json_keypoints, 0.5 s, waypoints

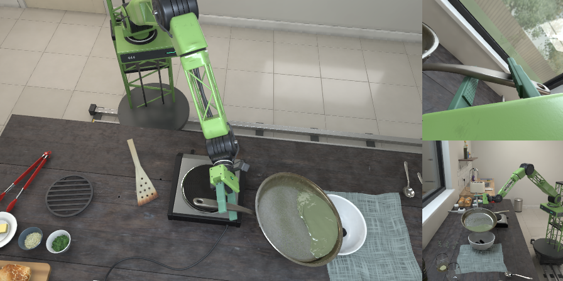R 1200 162 295, 99 -16 1, -9 -50 86, 59. Base. Camera 1562 4 1255, -54 14 -83, 22 98 3
{"arm": {"points": [1081.3, 180.5, 293.8, 1203.2, 181.4, 260.6, 1196.5, 142.0, 328.8]}, "base": [0.0, 0.0, 0.000]}

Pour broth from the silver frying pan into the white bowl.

{"arm": {"points": [1082.3, 194.0, 327.9, 1204.5, 195.3, 298.7, 1197.2, 155.4, 361.0]}, "base": [-0.5, -0.4, 0.000]}
